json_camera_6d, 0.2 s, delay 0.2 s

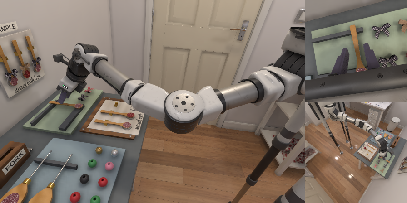R -348 -16 668, -59 61 52, 13 -56 82, 34. Base. Camera 452, 7 -82 -57
{"arm": {"position": [-0.348, -0.016, 0.668], "rotation": [-0.793, -0.556, -0.251, 0.135, -0.561, 0.817], "gripper": 0.034}, "base": [0.000, 0.000, 0.000]}

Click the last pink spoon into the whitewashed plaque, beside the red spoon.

{"arm": {"position": [-0.356, 0.001, 0.681], "rotation": [-0.793, -0.556, -0.251, 0.135, -0.561, 0.817], "gripper": 0.020}, "base": [0.000, 0.000, 0.000]}
